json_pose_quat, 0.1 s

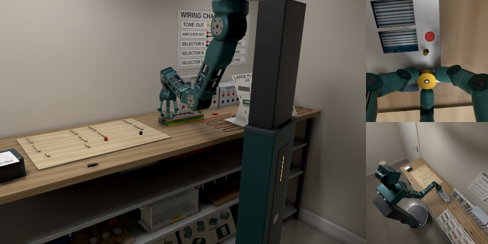R 514 -182 58, -1 0 -100, -63 77 0, 24, tips 0 -21 152, 17 10 152, -17 10 152. Base. Camera -476 1026 503, 57 -77 -29, -80 -60 2
{"arm": {"position": [0.514, -0.182, 0.058], "rotation": [0.003, 0.337, -0.942, -0.001], "gripper": 0.024, "thumb": [0.000, -0.021, 0.152], "index": [0.017, 0.010, 0.152], "middle": [-0.017, 0.010, 0.152]}, "base": [0.000, 0.000, 0.000]}

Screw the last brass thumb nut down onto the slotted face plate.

{"arm": {"position": [0.513, -0.183, 0.058], "rotation": [0.001, 0.383, -0.924, 0.000], "gripper": 0.019, "thumb": [0.000, -0.017, 0.150], "index": [0.011, 0.007, 0.149], "middle": [-0.011, 0.006, 0.149]}}
